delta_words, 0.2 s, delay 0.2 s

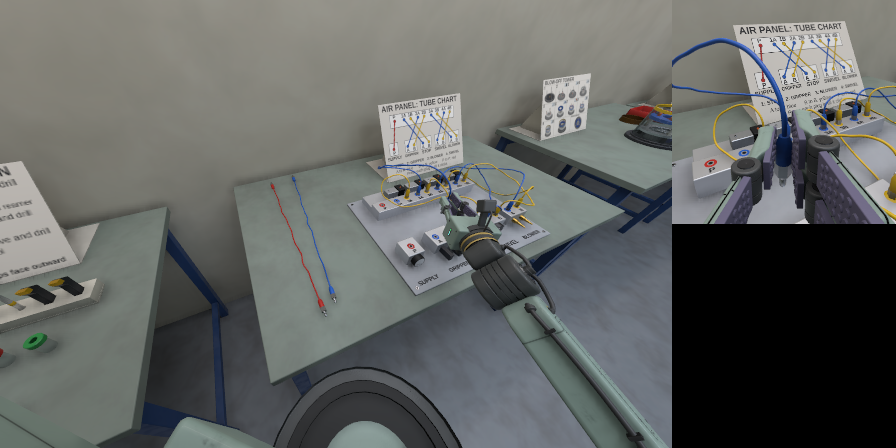R 283 351 441, 4 12 99, 100 4 -5, 11. Base. Camera 1354, 0 69 72, 100 0 0

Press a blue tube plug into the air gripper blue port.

R right 10 down 66 near 4 tipaway 1 tipright 3 close 11 B500500500
